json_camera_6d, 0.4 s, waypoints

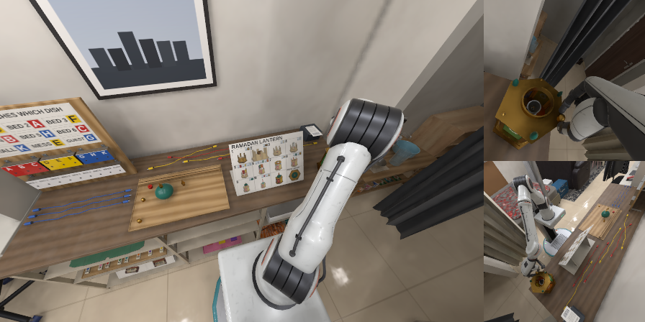R 560 8 864, 0 68 74, 100 6 -6, 7, tips 15 47 177, 28 89 178, 9 63 94, -14 59 83, -31 58 76. Base. Head -15 48. Camera 1596, 0 -67 -74
{"arm": {"position": [0.560, 0.008, 0.864], "rotation": [0.086, -0.735, 0.673, 0.996, 0.061, -0.060], "gripper": 0.007, "thumb": [0.015, 0.047, 0.177], "index": [0.028, 0.089, 0.178], "middle": [0.009, 0.063, 0.094], "ring": [-0.014, 0.059, 0.083], "little": [-0.031, 0.058, 0.076]}, "base": [0.000, 0.000, 0.000], "head": [-0.260, 0.837]}

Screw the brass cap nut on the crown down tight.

{"arm": {"position": [0.560, 0.007, 0.863], "rotation": [0.086, -0.735, 0.672, 0.996, 0.061, -0.060], "gripper": 0.000, "thumb": [0.008, 0.062, 0.176], "index": [0.036, 0.075, 0.176], "middle": [0.009, 0.063, 0.097], "ring": [-0.014, 0.059, 0.086], "little": [-0.031, 0.057, 0.078]}, "base": [0.000, 0.000, 0.000], "head": [-0.261, 0.837]}
